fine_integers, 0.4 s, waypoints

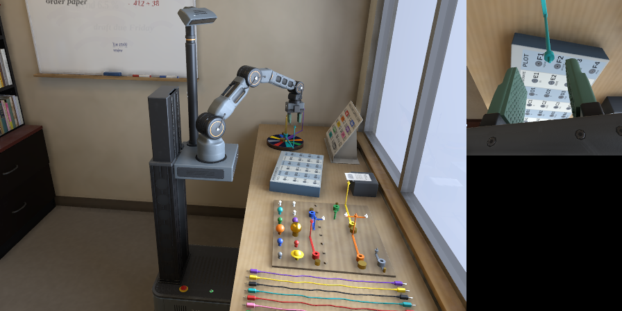R 481 356 228, 3 -6 -100, 97 23 2, 44. Base. Camera 348 -1697 896, -9 91 -40, 99 11 1
48146,35633,22755,19068,24206,-393,4430,0,0,0

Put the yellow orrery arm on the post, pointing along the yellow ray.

50830,20639,21163,17436,23520,-1497,4429,-2,0,1
